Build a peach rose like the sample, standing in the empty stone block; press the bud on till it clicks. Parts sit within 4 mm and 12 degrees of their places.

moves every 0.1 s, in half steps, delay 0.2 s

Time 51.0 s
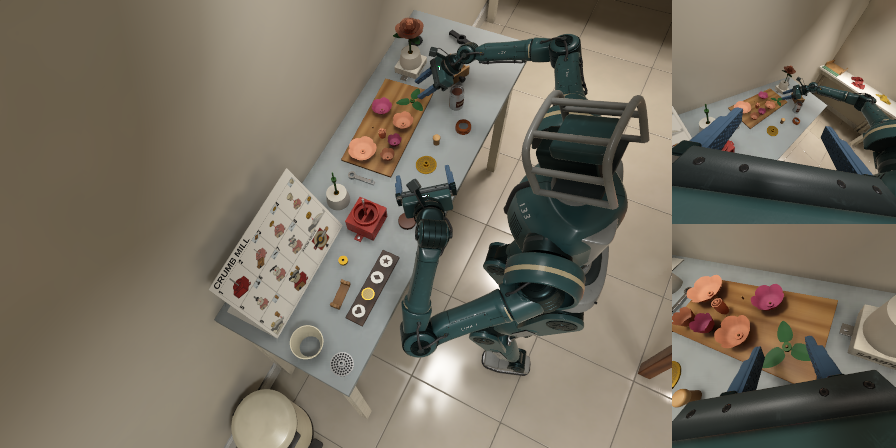C562 R516890569425566493491500600049e622833545 L513797431496538593599488509110e505840341

R449526494502502499500
R467532497
R483536499
R496536500
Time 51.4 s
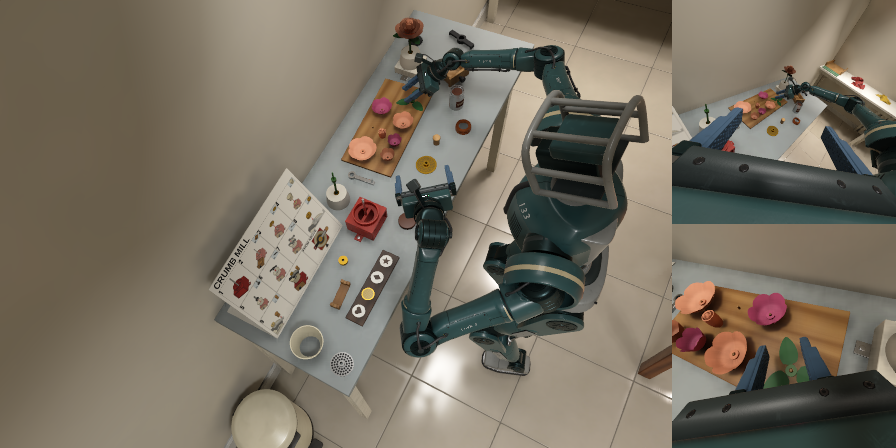C562 R504895568426566494492500600044e612841543 L513797431496538593599488510110e505840341

R500530500
R501520502
R500510500
R502510499
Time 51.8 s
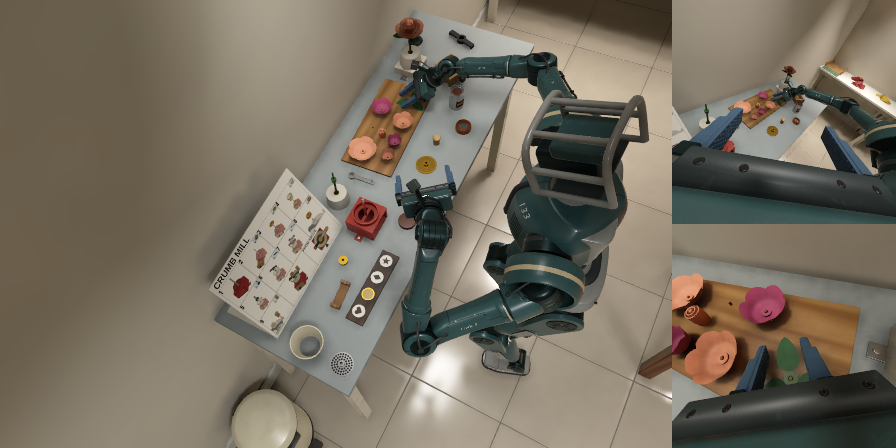C562 R503902568425566494492500600044e610845542 L513797431496538593599488509110e505840341

hold
hold
R502510499501500497482
hold
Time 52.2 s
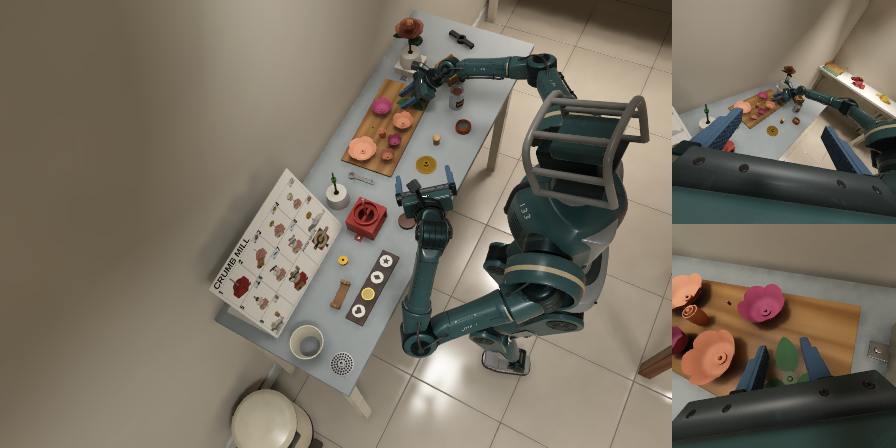C562 R503902568425566494493500600044e610845542 L513797431496537593599488509110e505840341

hold
hold
hold
hold
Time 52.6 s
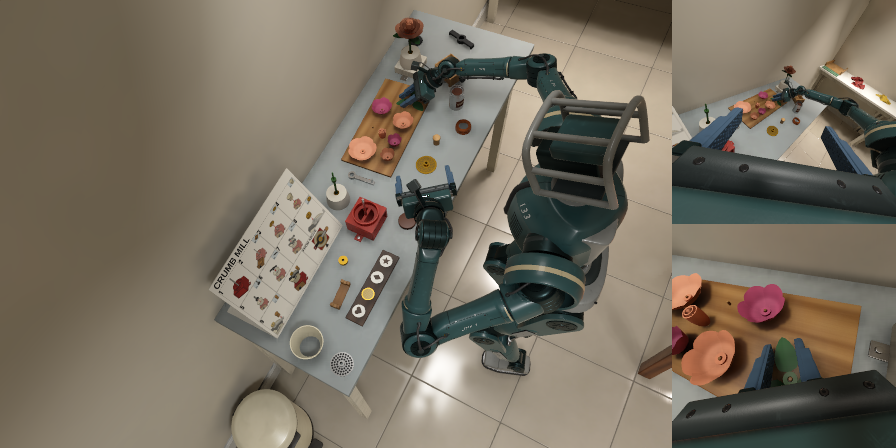C562 R503902568425566494493500600029e610845542 L513797431496538593599488509110e505840341

R503492501501500497496
R502472499
R494444490500500500500
R488428472
R477426451500504500500
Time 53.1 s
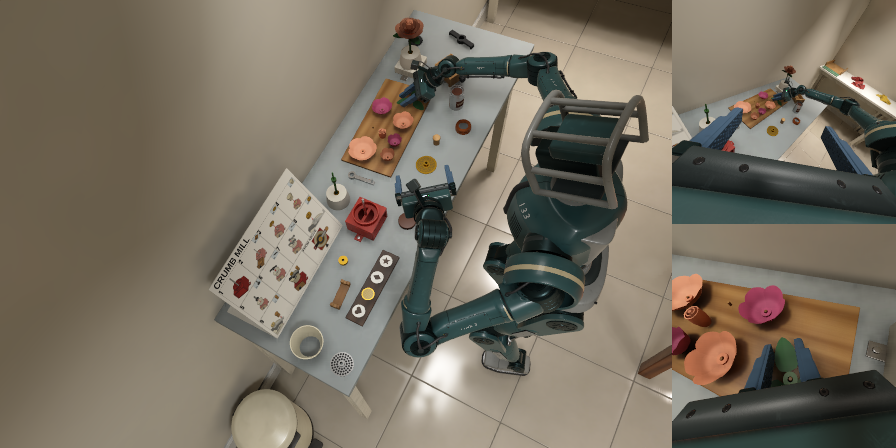C562 R503898568426567495493500600029e612841543 L513797431496538593599488509110e505840341

R467428431500506500500
R460432421498506501500
R460432417498508501500
R459436415498508501500
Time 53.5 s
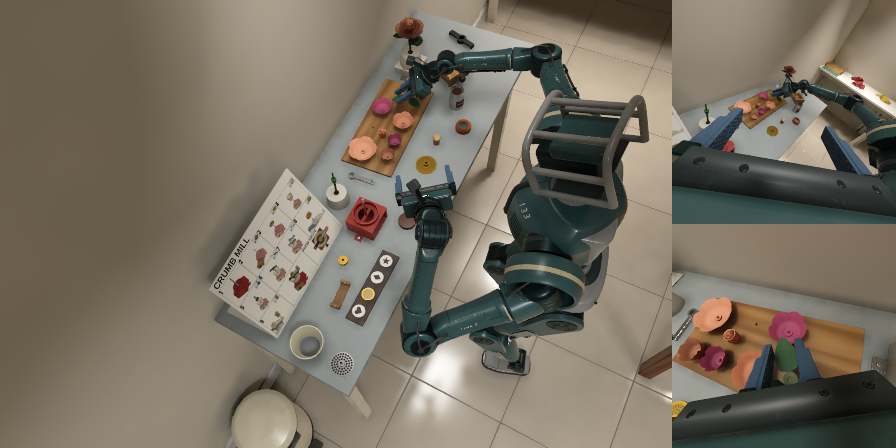C562 R498882556426567497496500600029e612836545 L513797431496538593599488509110e505840341

R458440413500508500500
R457446412500508500500
R456450410500508500500
R455456408498508501500
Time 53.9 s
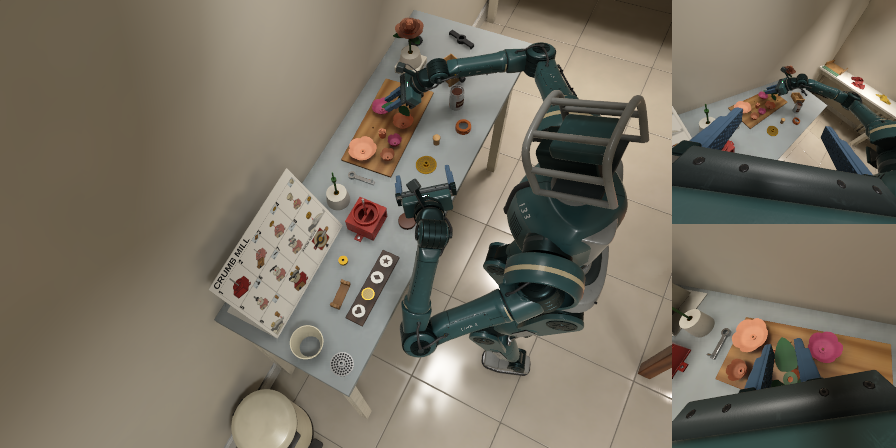C562 R489869538425567501501500600029e603837544 L513797431496538593599488509110e505840341

R452462405498508501500e425506481
R453470402500508500500e414508471
R452478400500508500500e411512463
R454490399500510500500
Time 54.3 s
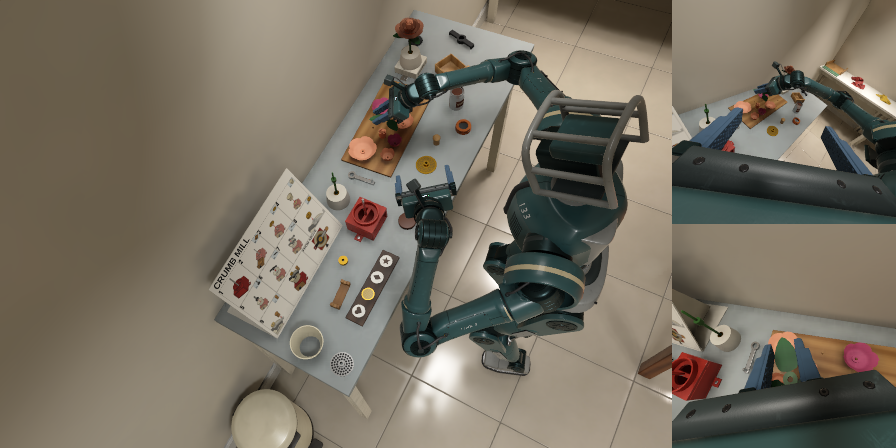C562 R479860518425566506508500600029e587839540 L513797431496538593599488510110e505840341

R452496400500510500500
R451502399500508500500
R452504400500508500500
R455504405501508502500
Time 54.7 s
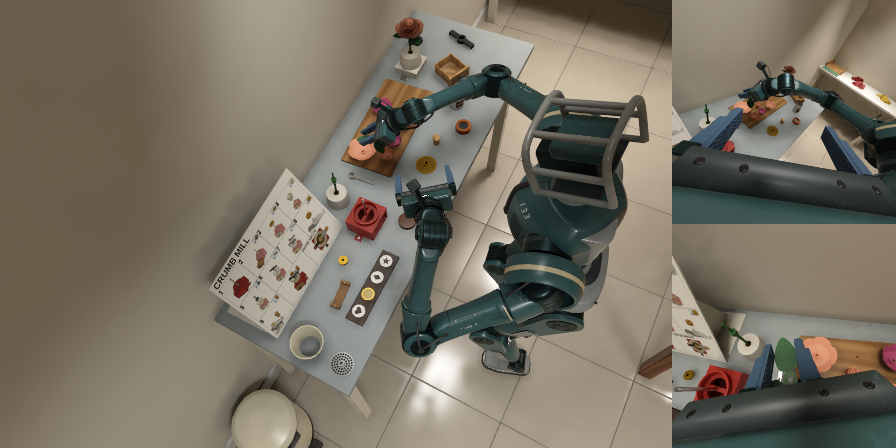C562 R469857497426566511515500599029e568842528 L513797431496538593599488510110e505840341

R462504416501508502500
R471504435
R482502459500502500500
R491500482
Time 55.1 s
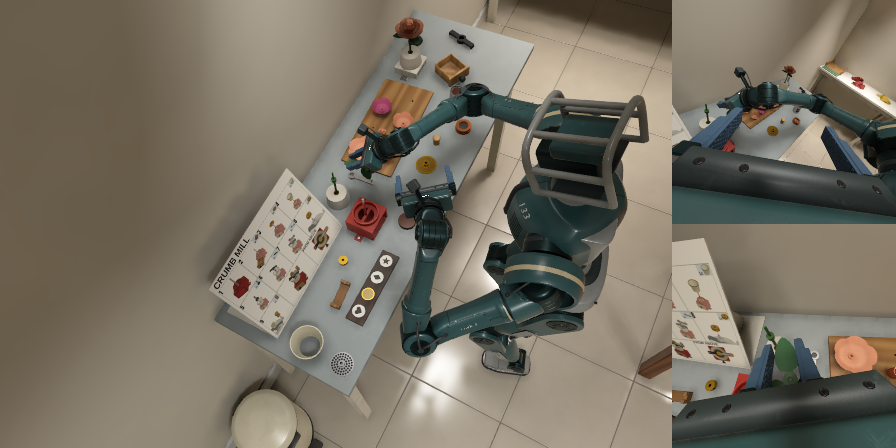C562 R460858477426566516520499598029e554843515 L513797431496538593599488510110e505840341

hold
R500500500
hold
hold
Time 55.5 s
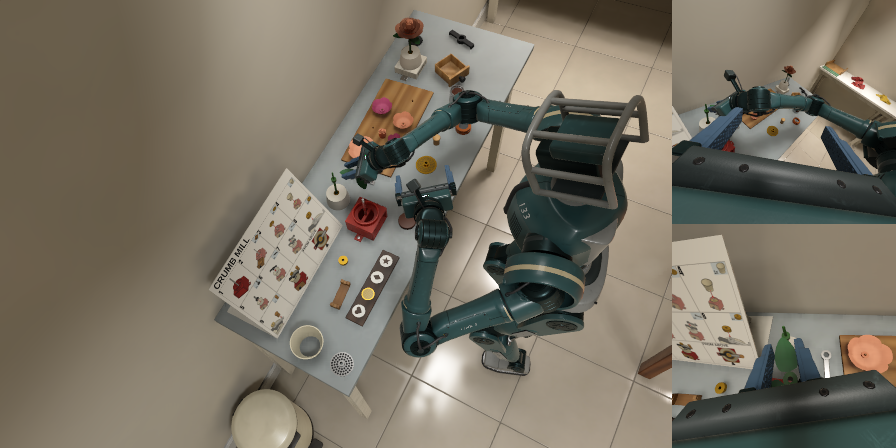C562 R458858473427566516521500598029e552843513 L513797431496538593599488509110e505840341

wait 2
R486500504
R468498508
R449494513
R434492515
R431494517
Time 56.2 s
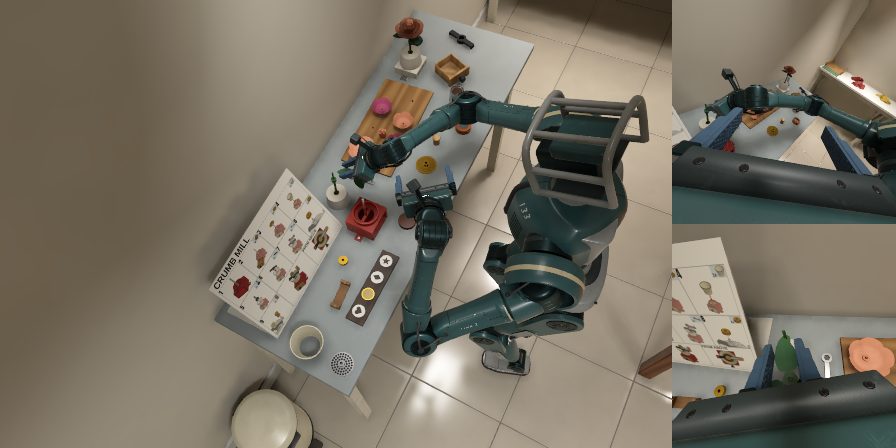C562 R454858475427566516521500598029e550841510 L513797431496538593599488510110e505840341

R437496516
R457504510
R477512505
R491516501
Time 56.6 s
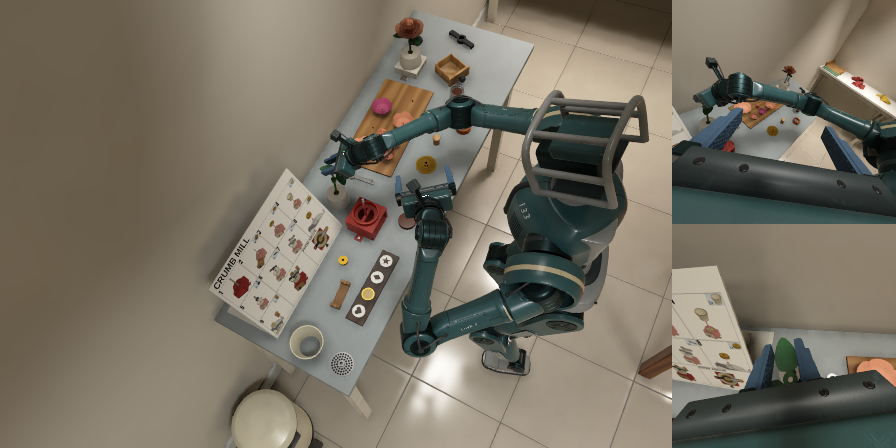C562 R440857478427566516521500598029e545837503 L513797431496538593599488510110e505840341

R496514500500502500500
R499514498
R500514500
R500510500
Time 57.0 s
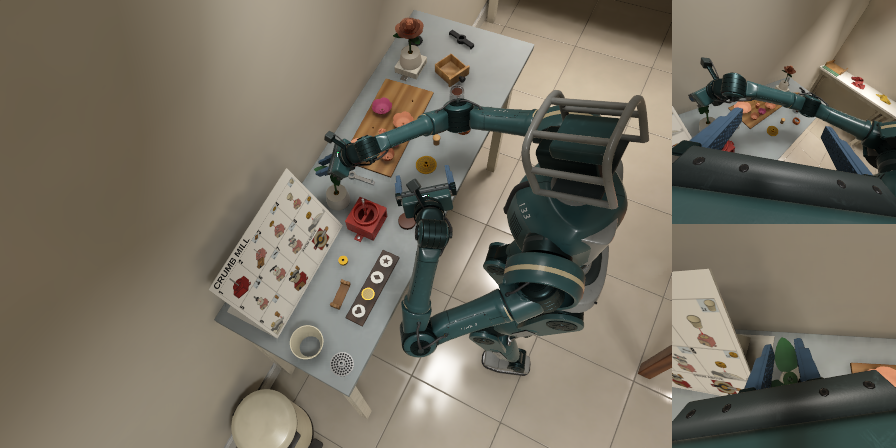C562 R438860478427566516522500598029e544838502 L513797431496538593599488509110e505840341

hold
hold
hold
R497512499
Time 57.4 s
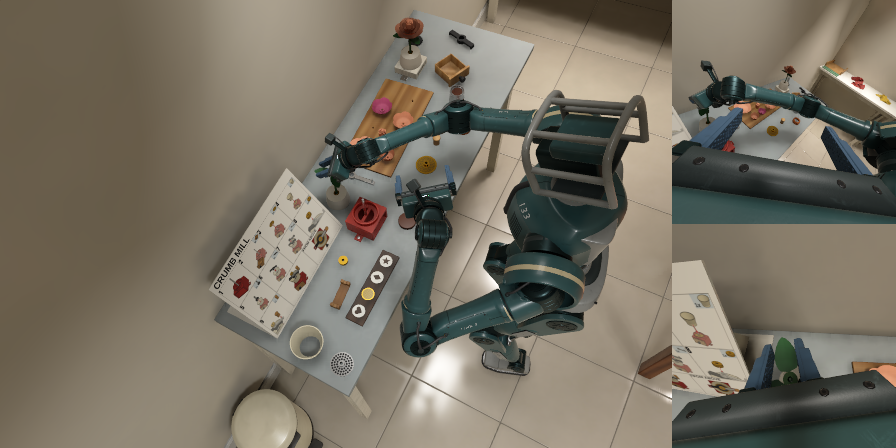C562 R438862478427566517522500598029e544839502 L513797431496538593599488509110e505840341

R494524499
R493532500
R494532499
R497522499
R497510499
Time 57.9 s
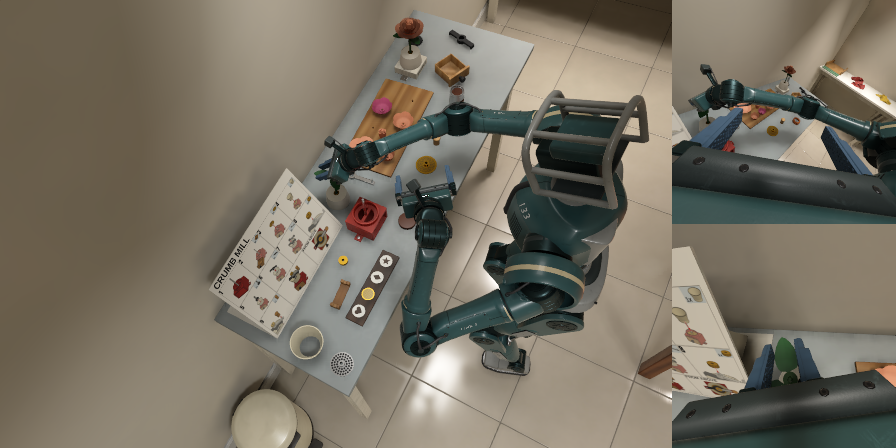C562 R437867478427566516522500598029e544841500 L513797431496538593599488509110e505840341

hold
R500502500500500500513
hold
hold
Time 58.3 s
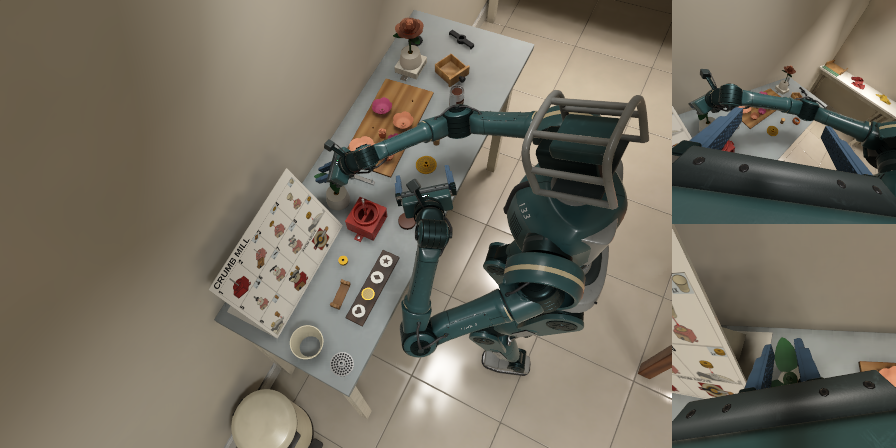C562 R436869478427566516522500598029e544841500 L513797431496538593599488509110e505840341

hold
hold
hold
hold
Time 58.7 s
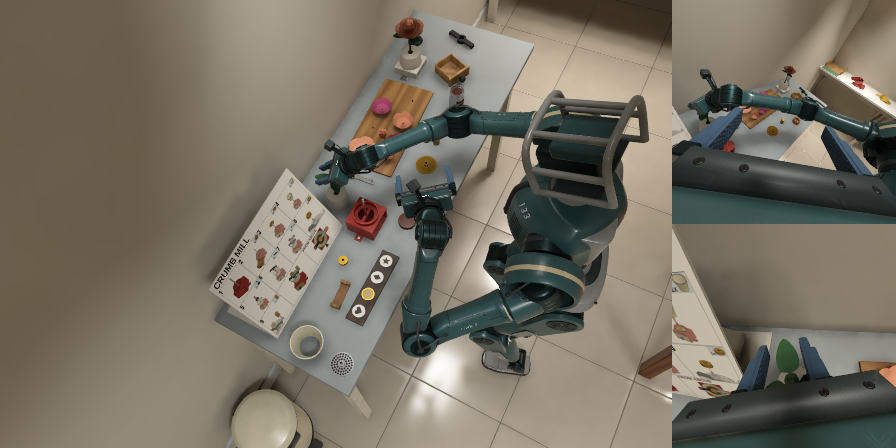C562 R436869478427566516522500598042e544842500 L513797431496538593599488509110e505840341

R502484499
R504464500
R510442505500498500500
R518434514500498500540
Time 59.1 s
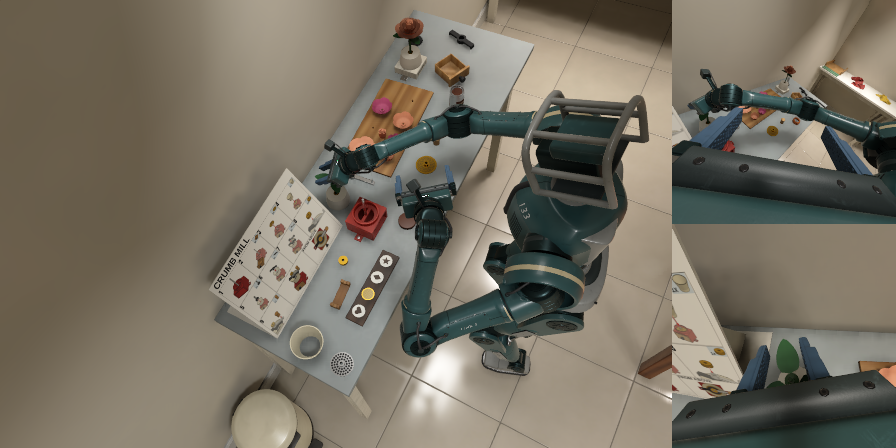C562 R436867478427566516522500598042e544840500 L513797431496538593599488509110e505840341

R536442539501496502540
R552462564499492503540
R561486582499490503540
R562502584499490503540
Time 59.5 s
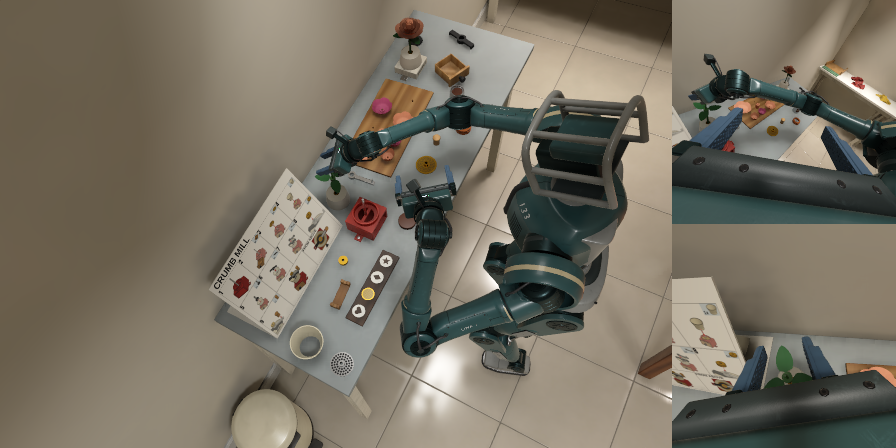C562 R442855484426565515519499598059e550837511 L513797431496537593599488509110e505840341

R560524581501490502536
R554542575499490503500
R548564566499492503500
R543578558501494502500
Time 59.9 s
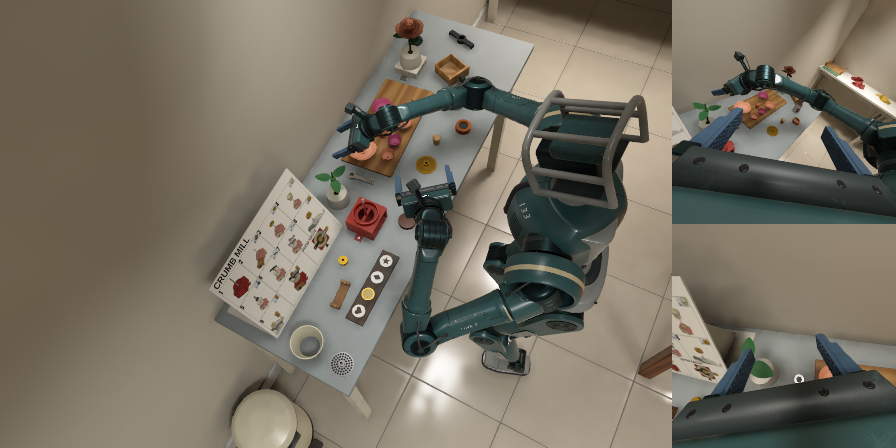C562 R455857501423564509512500599095e566842527 L513797431496538593599488509110e505840341

R537588548501494502500
R531592542
R528588537501496502500e543520513
R524578535500496500500
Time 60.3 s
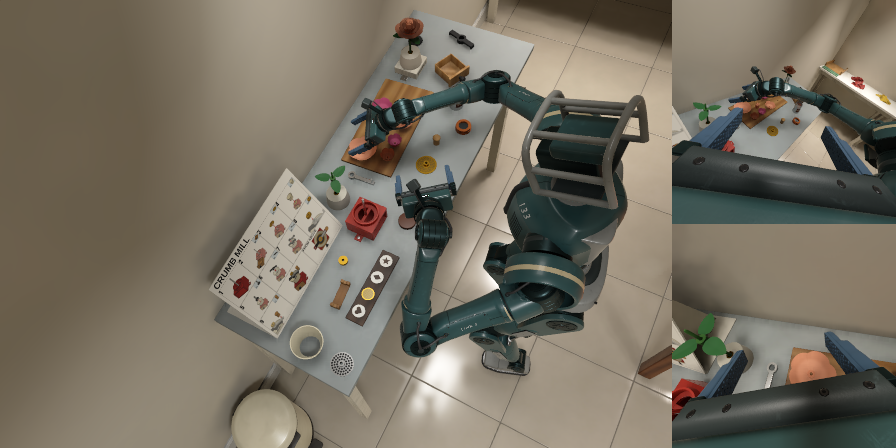C562 R464874513422562506507500600108e579848533 L513797431496538593599488509110e505840341

R519558526500498500500
R512538516500498500500
R506518506
R502506503
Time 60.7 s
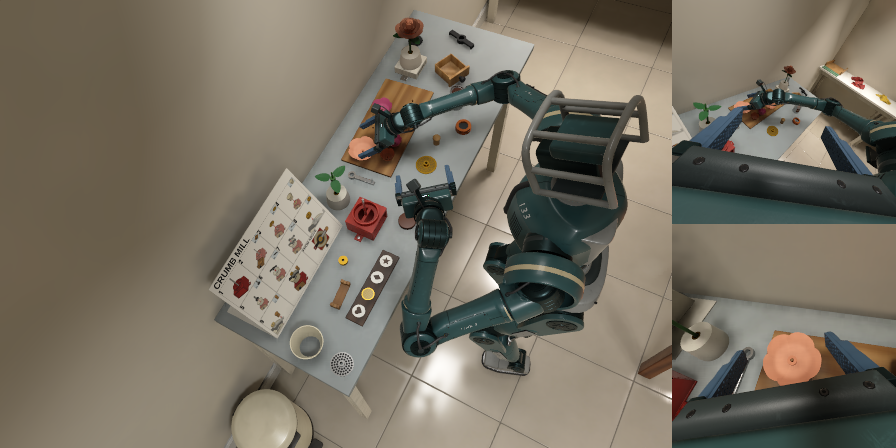C562 R468888519421562504505500600108e585851534 L513797431496538593599488509110e505840341

hold
hold
hold
R494504499500504500500
R490508499500510500500
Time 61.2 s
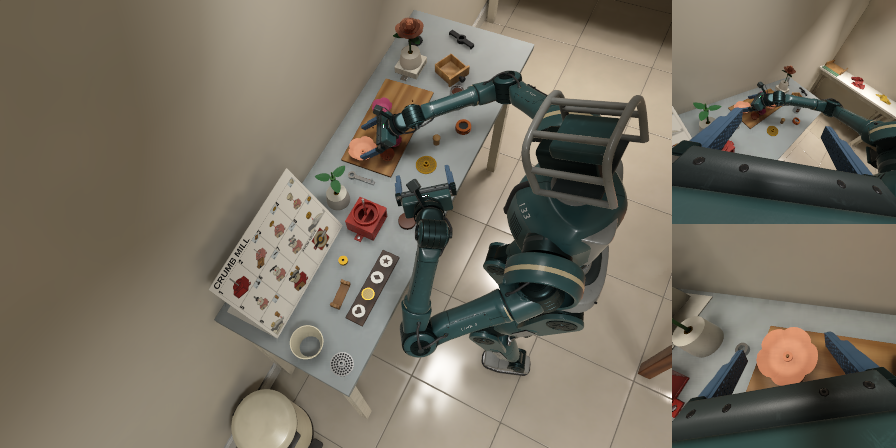C562 R469890520422562504504500600108e585851534 L513797431496538593599488509110e505840341

R486520500500512500500
R487528501500512500500
R493532500
R498528501
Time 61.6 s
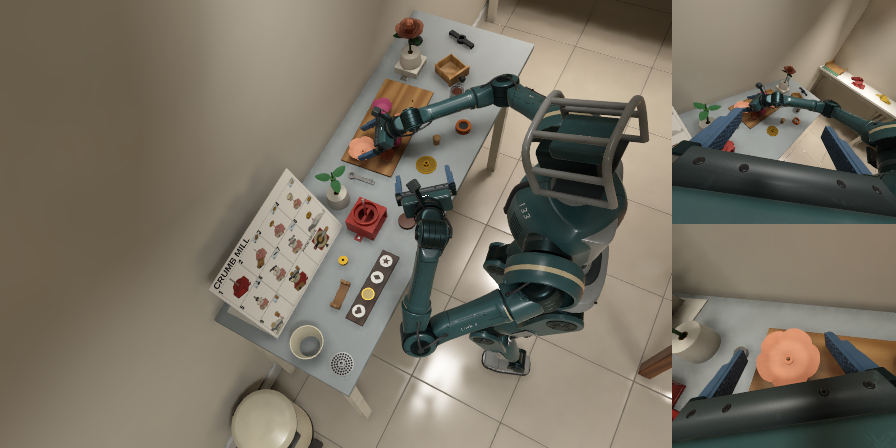C562 R467893520422562509511500599108e582854531 L513797431496538593599488510110e505840341

R500516500
hold
hold
R500500500500500500484
